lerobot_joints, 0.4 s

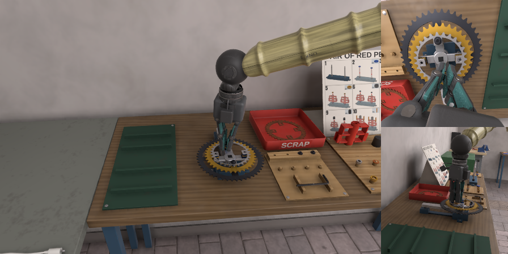R joints 138 21 48 101 134 67 87, 705 -27 93, 0 1 -100, 54 84 1, 8. Torso joints 431. Camera 119 229 558, 81 -20 -55, -25 -97 -2
{"j1.pos": 138.5, "j2.pos": 20.8, "j3.pos": 47.8, "j4.pos": 101.2, "j5.pos": 133.7, "j6.pos": 67.3, "j7.pos": 86.8, "grip.pos": 7, "t1.pos": 430.5}

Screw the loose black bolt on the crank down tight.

{"j1.pos": 144.0, "j2.pos": 13.4, "j3.pos": 38.1, "j4.pos": 99.4, "j5.pos": 144.7, "j6.pos": 61.3, "j7.pos": 130.1, "grip.pos": 0, "t1.pos": 430.3}
